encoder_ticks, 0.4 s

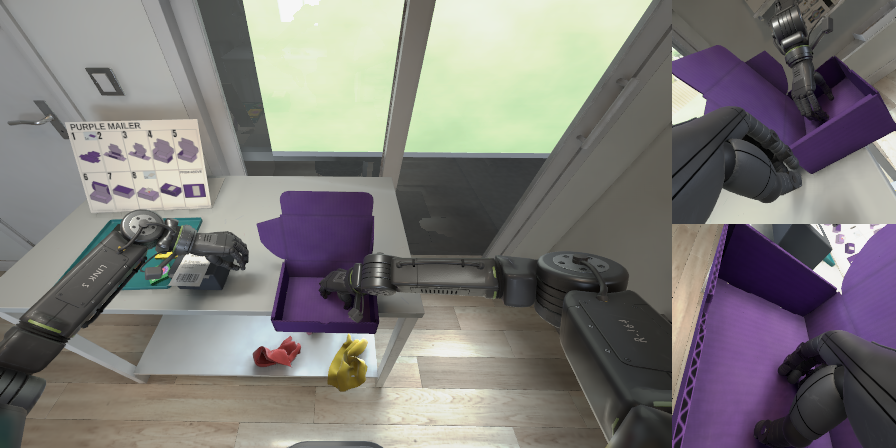R joints 67 32 -100 103 46 -41 30, 456 0 816, 0 -2 -100, 55 84 -2, 48, tips 13 9 104, 17 70 106, 3 69 105, -11 70 102, -23 72 92. L joints 28 52 -27 92 -74 71 114, 490 231 918, 5 -30 -95, -18 94 -30, 3, tips 13 -32 104, 18 -47 106, 4 -47 105, -11 -48 103, -23 -50 92. Torso joints 743. Base. Head 0 45. Camera 135 1 1415, 71 0 -71, 0 -100 0
2809,2409,907,3218,2576,1584,2393,48,13,9,104,17,70,106,3,69,105,-11,70,102,-23,72,92,2370,2635,1739,3091,1203,2861,3340,3,13,-32,104,18,-47,106,4,-47,105,-11,-48,103,-23,-50,92,743,0,0,2048,2047,2560

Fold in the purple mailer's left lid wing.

2803,2406,905,3207,2574,1592,2389,49,13,9,104,17,70,106,3,69,105,-11,70,102,-23,72,92,2372,2633,1738,3088,1202,2862,3339,3,13,-31,105,18,-47,106,4,-47,106,-11,-48,102,-23,-50,92,743,0,0,2048,2047,2559
